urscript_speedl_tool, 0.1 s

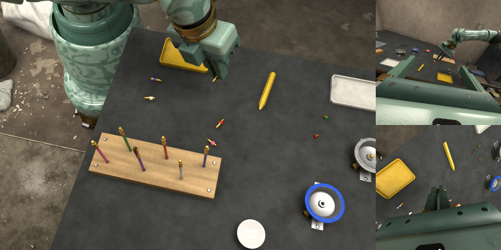R 58 532 344, 34 94 -8, 77 -32 -54, 7. L 149 387 624, -19 10 -98, -98 -6 19, 110. Camera 627, 0 92 40, 100 0 0

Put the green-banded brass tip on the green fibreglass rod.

speedl(in_tool([-0.184, -0.047, -0.144, -0.87, -0.45, -1.31]), a=5) # right
rq_move(241) # right
speedl(in_tool([0.000, 0.000, 0.001, 0.00, 0.00, 0.00]), a=5) # left
rq_move(0) # left
